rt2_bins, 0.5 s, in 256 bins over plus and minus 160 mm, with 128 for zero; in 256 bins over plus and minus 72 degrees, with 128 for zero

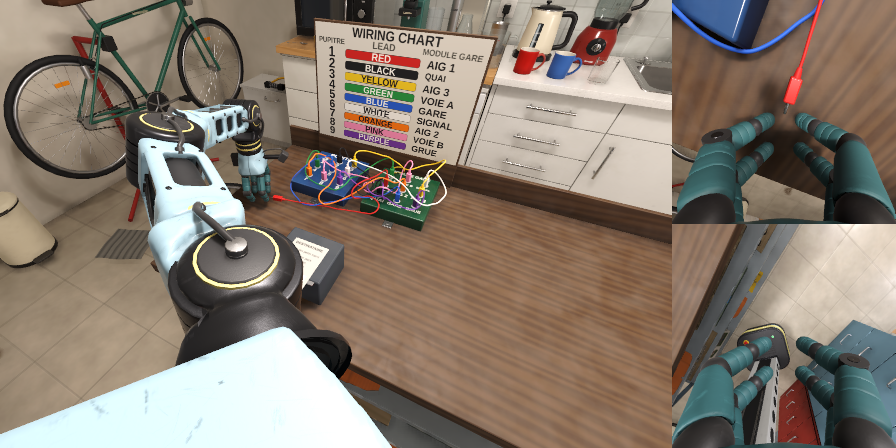R 396 -284 195, 0 0 -100, -23 -97 0, 25, tips 19 -20 131, 19 20 131, -19 20 131, -19 -20 131. L 162 768 18, 1 0 -100, -38 -92 0, 20, tips 19 19 130, 19 -17 130, -19 -19 130, -19 19 130. Base. Head 66 44. Camera 85 77 534, 29 66 -69, 92 -40 0

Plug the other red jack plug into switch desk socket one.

0 128 128 128 128 128 128 199 128 128 128 128 128 128 128 128 128 128 128 128 154 117 147 128 129 128 200 128 132 130 128 121 130 128 122 130 128 134 130 128 128 128 128 128
